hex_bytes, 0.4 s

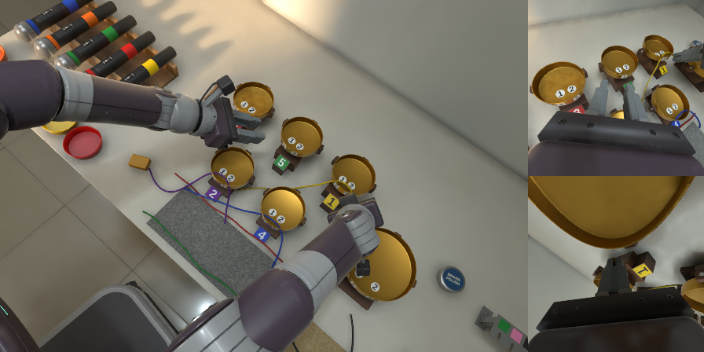R 270 681 224, 36 81 45, -85 49 -20, 3. L 41 621 378, 80 57 20, 24 0 -97, 30. Camera 749, 9 91 40, 100 -10 0

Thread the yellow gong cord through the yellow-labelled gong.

85486C6B9800800800FFF800800800800800800AEC
